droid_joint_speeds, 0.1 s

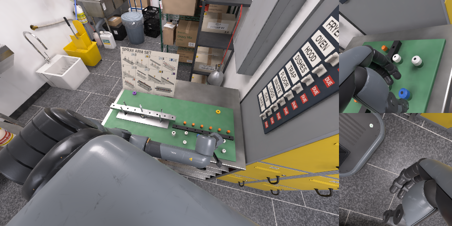R joints -37 12 -8 78 11 -55 -5, 13 -338 701, -78 0 -62, 62 1 -78, 32, tips 17 23 124, 26 71 125, 6 71 124, -15 71 121. L joints 14 21 -68 102 -10 -64 56, 413 -62 943, 0 0 -100, -92 39 0, 37, tips 17 -20 124, 26 -73 125, 6 -73 125, -13 -40 66. Torso joints 878. Base. Head 31 57. Camera 110 35 1619, 47 27 -84, 51 -86 0

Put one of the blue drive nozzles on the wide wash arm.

[0.00, 0.00, 0.00, -0.01, 0.01, 0.01, -0.01, 0.68, 0.000, 0.000, 0.000, 0.000, 0.000, 0.000, 0.000, 0.000, 0.000, 0.000, 0.000, 0.000, -0.03, -0.06, -0.03, -0.25, -0.08, 0.19, 0.07, 0.85, 0.000, -0.011, 0.000, -0.001, 0.028, -0.007, 0.000, 0.022, 0.000, 0.000, 0.000, 0.000, 0.000, 0.000, 0.000, 0.00, 0.00, 0.00]
